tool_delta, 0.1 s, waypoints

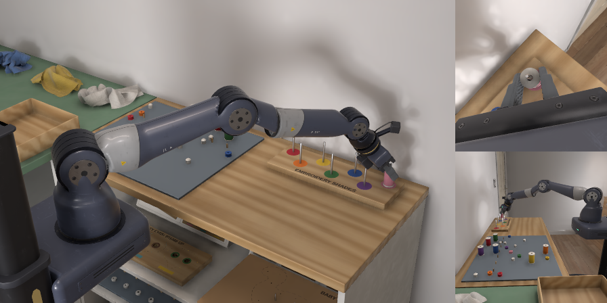R 422 949 1481, 56 81 20, 35 -1 -94, 29. Base. Camera 1009, -1 51 86, 100 3 0

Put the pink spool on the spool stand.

R499500501500500500512 B500500500
